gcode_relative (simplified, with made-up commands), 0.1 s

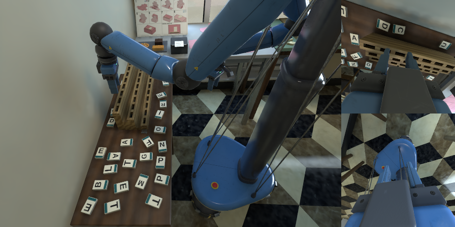R 186 -205 804, 7 1 -100, -48 -87 -4, 44. L 588 121 1004, 7 2 -100, 31 -95 0, 44. Base. Camera 193 660 1489, 19 -65 -73, -97 -23 -5

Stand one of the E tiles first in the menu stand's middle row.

T2 G91 G1 X5.4 Y1.5 Z5.4 A0.0 B0.0 C0.0 S52.7
